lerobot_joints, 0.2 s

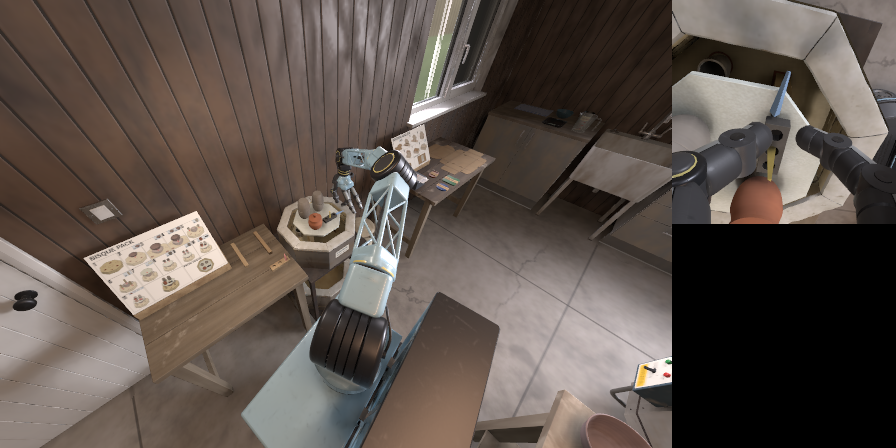R joints 75 75 49 59 134 -70 -29, 583 -668 184, 1 14 -99, -100 5 0, 19, tips 0 -22 176, 30 125 157, 0 20 179, -30 122 159. Torso joints 679. Base. Head -52 46. Camera -11 139 1032, 42 -55 -72, -79 -61 0
{"j1.pos": 74.6, "j2.pos": 74.9, "j3.pos": 49.2, "j4.pos": 59.0, "j5.pos": 134.4, "j6.pos": -69.7, "j7.pos": -29.1, "grip.pos": 12, "thumb_x.pos": 0.0, "thumb_y.pos": -22.1, "thumb_z.pos": 176.1, "index_x.pos": 30.3, "index_y.pos": 124.6, "index_z.pos": 156.8, "middle_x.pos": 0.0, "middle_y.pos": 20.2, "middle_z.pos": 178.7, "ring_x.pos": -30.3, "ring_y.pos": 122.5, "ring_z.pos": 159.0, "t1.pos": 678.9, "forward.pos": 0.0, "left.pos": 0.0, "turn_left.pos": 0.0, "pan.pos": -52.3, "tilt.pos": 46.0}

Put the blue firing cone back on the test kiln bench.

{"j1.pos": 74.2, "j2.pos": 80.3, "j3.pos": 50.4, "j4.pos": 48.8, "j5.pos": 138.6, "j6.pos": -74.8, "j7.pos": -28.8, "grip.pos": 12, "thumb_x.pos": 0.0, "thumb_y.pos": -22.7, "thumb_z.pos": 176.0, "index_x.pos": 30.3, "index_y.pos": 124.6, "index_z.pos": 156.7, "middle_x.pos": 0.0, "middle_y.pos": 20.3, "middle_z.pos": 178.7, "ring_x.pos": -30.3, "ring_y.pos": 125.7, "ring_z.pos": 155.9, "t1.pos": 678.9, "forward.pos": 0.0, "left.pos": 0.0, "turn_left.pos": 0.0, "pan.pos": -52.3, "tilt.pos": 46.0}
